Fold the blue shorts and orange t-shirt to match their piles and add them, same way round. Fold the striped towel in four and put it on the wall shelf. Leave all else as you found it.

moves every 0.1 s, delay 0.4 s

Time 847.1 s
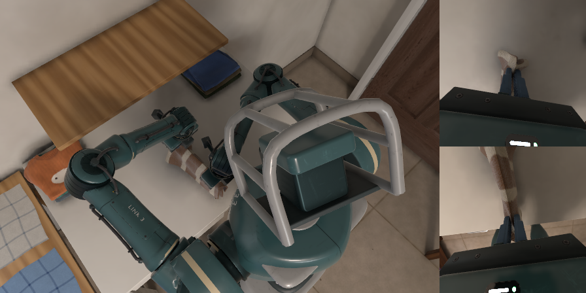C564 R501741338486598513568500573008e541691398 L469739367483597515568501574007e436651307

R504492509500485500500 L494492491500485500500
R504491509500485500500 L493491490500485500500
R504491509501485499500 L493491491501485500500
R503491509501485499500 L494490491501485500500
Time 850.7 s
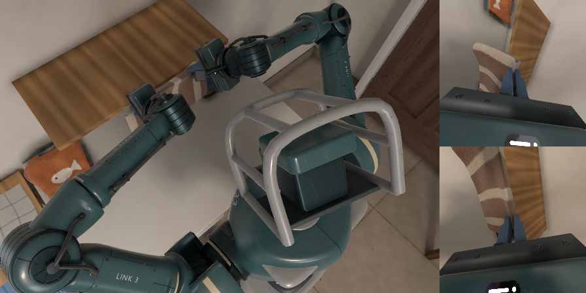C564 R484660381435564540457425550007e573648406 L452658353444565552458424550005e442612262

R476491530510501510500 L473492527510499510500
R473492532510501509500 L471493530510499510500e498505515
R472493533509501509500 L470494530509500509500e498506516
R473495532507501508500 L471496529507500507500e496507517
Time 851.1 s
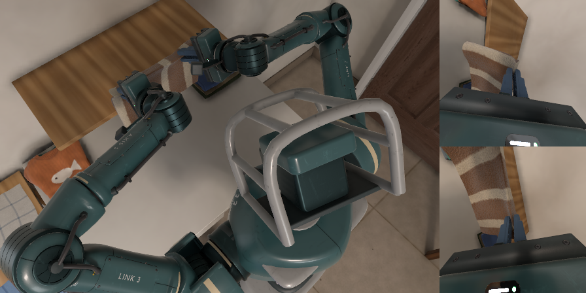C564 R477653389427547549469413538007e573649406 L445651361436548561470412538005e442612264

R475497530506501506500 L472498528506499506500
R476499529505501505500 L473499527505499505500
R476500529504501505500e491506500 L474500526505500505500
R477501529504501504500 L474502526504500505500
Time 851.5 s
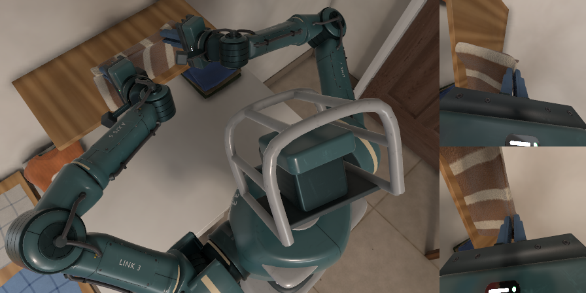C564 R465650402422532554480406527007e571654407 L433648374432532566481405526005e441615270

R477502529504501504500 L474503526503499504500
R476504529504501504500 L474504526503499503500e498511520
R477506529503501503500 L474506526503500503500e499512520
R477507528502501502500 L473507525503500503500e498514521
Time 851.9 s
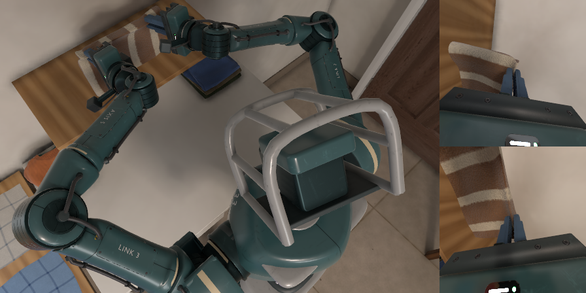C564 R455650413420524556485403520007e566656407 L423648386430523568487403519005e439619278

R478507528502501502500 L475508525
R482507524 L479508520501499502500
R487507517 L484506514
R494503509 L491503507
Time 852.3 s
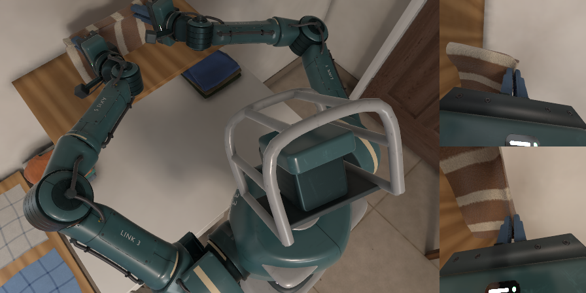C564 R444653425420519556489402516007e560660407 L412650397429518569490402515005e438625287

hold
hold
R501501503 L498500499
R501501503
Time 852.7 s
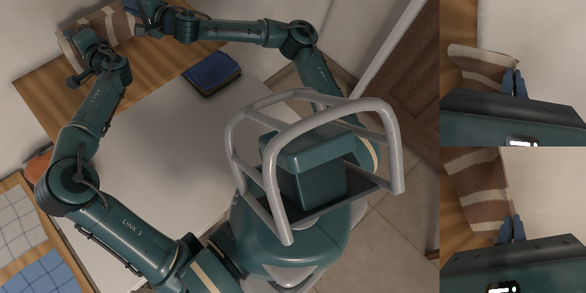C564 R438655432419517557490402515007e555661406 L406652404429517569491401514005e438629293

hold
hold
hold
hold
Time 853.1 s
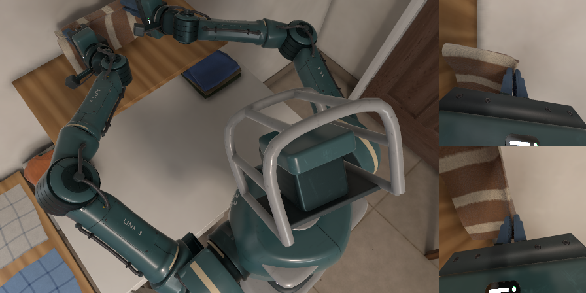C564 R438655432419517557490402515007e555661406 L406652404429517569491401514005e438629293

hold
hold
hold
hold
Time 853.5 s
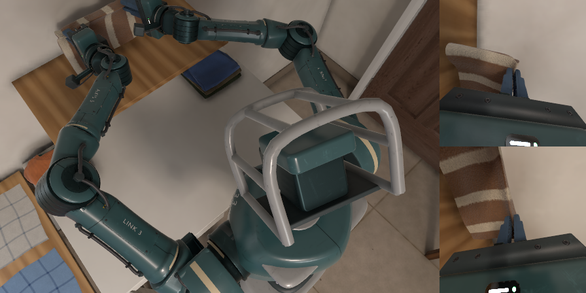C564 R438655432419517557490402515007e555661406 L406652404429517569491401514005e438629293

hold
hold
hold
hold
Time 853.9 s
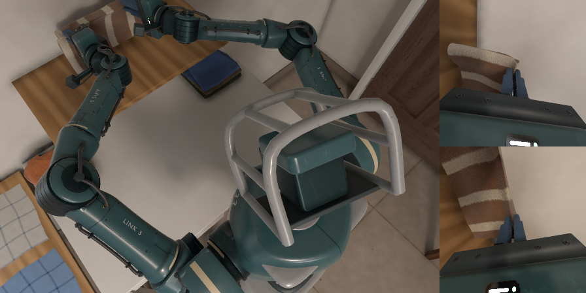C564 R438655432419517557490402515007e555661406 L406652404429517569491401514005e438629293

hold
hold
hold
hold
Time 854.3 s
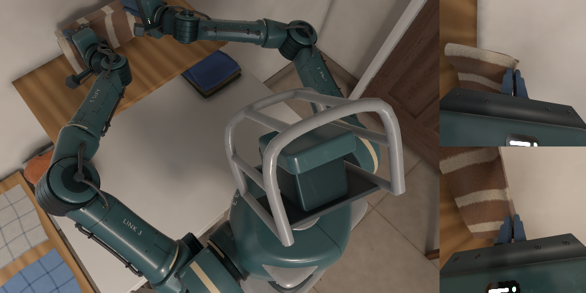C564 R438655432419517557490402515007e555661406 L406652404429517569491401514005e438629293

hold
hold
hold
hold
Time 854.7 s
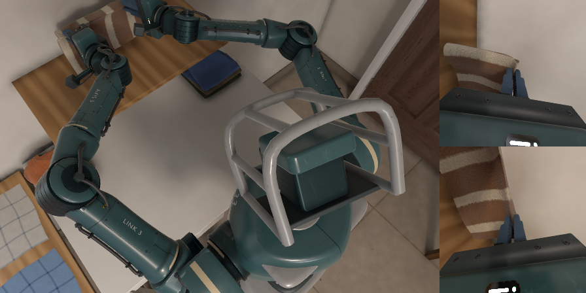C564 R438655432419517557490402515007e555661406 L406652404429517569491401514005e438629293

hold
hold
hold
hold
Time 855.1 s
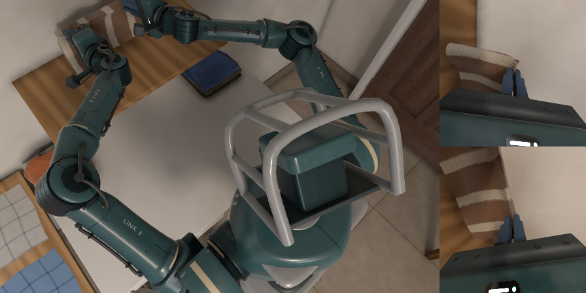C564 R438655432419517557490402515007e555661406 L406652404429517569491401514005e438629293

hold
hold
hold
hold
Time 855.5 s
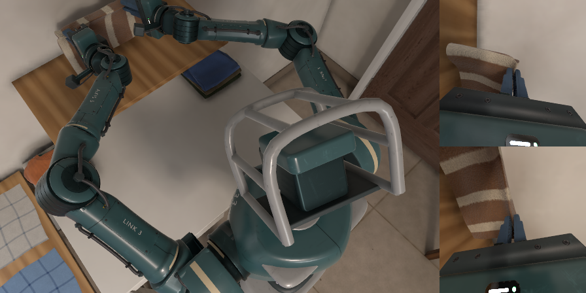C564 R438655432419517557490402515007e555661406 L406652404429517569491401514005e438629293

R497500507500502501500 L494500504
R493501512 L489501509
R490503516 L486504513
R490505517 L486507514
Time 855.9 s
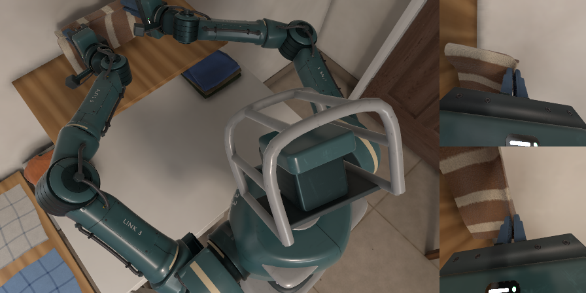C564 R438655432419517557490402515007e555661406 L406652404429517569491401514005e438629293

R492507515500502501500 L488508511e497516510
R495509510 L491510506e495515507
R500512505 L495513501499499500500
R504514500499501500500 L500515496
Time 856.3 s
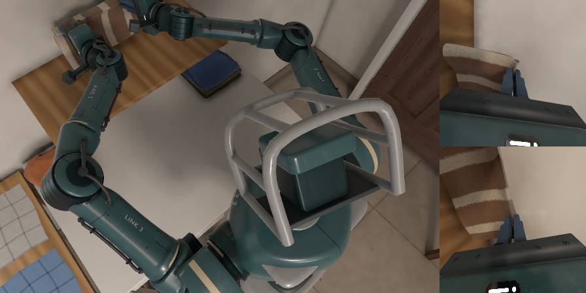C564 R434656437420517557490402515007e551662404 L402654409429517569491401514005e438633297

R508514497498501499500 L504514493498499499500
R510511494497501498500 L506511490497499498500
R512509491496501496500 L508509487496499497500
R513508489495501495500e511495503 L510508485495499496500
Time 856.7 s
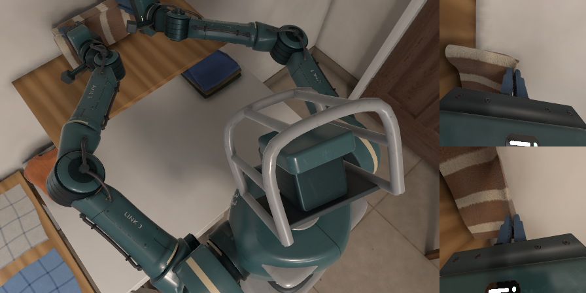C564 R433661438420517557491402516007e550665404 L401659411429518568490402515005e437637299

R514509489494502495500e508492502 L511508485494500495500
R514510489494502495500 L510509486494499494500
R513511490493501494500 L509511487493499494500
R512512492492501493500 L508512488492499494500
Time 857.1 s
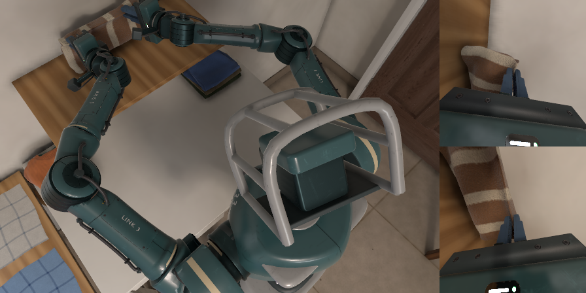C564 R437665434421524556485403521007e554664406 L405663406430525567486403521005e435635296

R511513492492501493500 L508513488492499493500
R511514491492501493500 L508515488491499493500e501495496
R511515492492501492500 L508515488491500493500e501495497
R511515492491502492500 L508515489491500492500
